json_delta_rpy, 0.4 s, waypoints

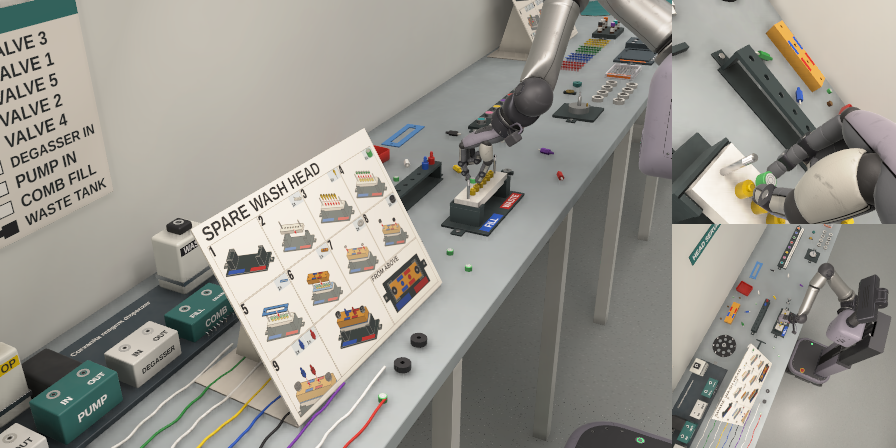R 421 67 94, 4 0 -100, 100 1 4, 1, tips 13 30 104, 13 50 105, 6 37 53, -8 35 47. Base. Camera -110 1369 711, 49 -74 -45, -85 -53 -5

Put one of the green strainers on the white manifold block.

{"arm": {"position": {"x": 0.2, "y": 0.0, "z": -14.9}, "rotation": {"roll": -0.3, "pitch": 0.4, "yaw": 0.0}, "grip": 0.01, "thumb": {"thumb_x": 0.9, "thumb_y": 8.4, "thumb_z": -2.7}, "index": {"index_x": 1.4, "index_y": -8.4, "index_z": -2.8}, "middle": {"middle_x": -0.1, "middle_y": 0.0, "middle_z": -0.1}, "ring": {"ring_x": 0.0, "ring_y": 0.0, "ring_z": -0.1}}, "base": {"forward": -0.4, "left": 0.3, "turn_left": 0.0}}
